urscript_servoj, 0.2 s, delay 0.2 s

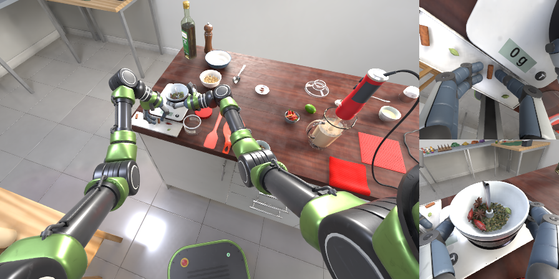R joints -6 36 56 73 -77 19, 787 36 59, 71 61 -35, 65 -76 0, 99, tips 0 -57 145, 12 59 147, -12 58 146. L joints -1 39 68 41 -100 105, 695 139 23, 0 0 -100, 7 -100 0, 19, tips 0 18 145, 12 -18 147, -12 -18 146. Torso joints 633. Base. Head -9 56. Camera 106 -10 696, 55 -8 -83, -15 -99 0
servoj([-0.1127, 0.6288, 0.9824, 1.2798, -1.3463, 0.3361]) # right
rq_move(55) # right
set_thumb([0.000, -0.057, 0.145]) # right
set_index([0.012, 0.059, 0.147]) # right
set_middle([-0.012, 0.058, 0.146]) # right
servoj([-0.0195, 0.6884, 1.1936, 0.7083, -1.7460, 1.8366]) # left
rq_move(216) # left
set_thumb([0.000, 0.018, 0.145]) # left
set_index([0.012, -0.018, 0.147]) # left
set_middle([-0.012, -0.018, 0.146]) # left
set_torso([0.633])
set_base([0.000, 0.000, 0.0000])
set_head([-0.1488, 0.9790])

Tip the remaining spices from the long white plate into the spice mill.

rq_move(85) # right
set_thumb([0.000, -0.029, 0.145]) # right
set_index([0.012, 0.036, 0.147]) # right
set_middle([-0.012, 0.032, 0.147]) # right
servoj([-0.0205, 0.6878, 1.1888, 0.7085, -1.7433, 1.8352]) # left
rq_move(207) # left
set_thumb([0.000, 0.022, 0.147]) # left
set_base([0.000, 0.000, -0.0002])
